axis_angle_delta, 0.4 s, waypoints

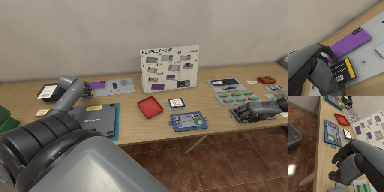R 650 -221 100, 0 -1 -100, -24 97 -1, 21, tips 17 28 124, 25 66 125, 6 66 125, -14 66 121. L 305 705 21, 1 0 -100, -60 -80 -1, 39, tips 17 -8 116, 27 -84 117, 6 -44 75, -13 -40 67. Base. Head 36 49. Camera 113 46 606, 53 38 -76, 59 -81 0

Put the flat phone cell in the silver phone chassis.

right position: 0.0 0.0 0.0; thumb: 0.0 0.1 0.0; index: 0.0 0.0 0.0; ring: 0.0 0.0 0.0
left position: 0.0 0.0 -0.8; rotation: 0.77 -0.12 -0.62 0.1; thumb: 0.0 0.0 0.0; index: 0.0 0.0 0.0; middle: 0.0 0.0 0.0; ring: 0.0 0.1 -0.1
base: 0.0 0.0 0.0
head: -0.1 0.0
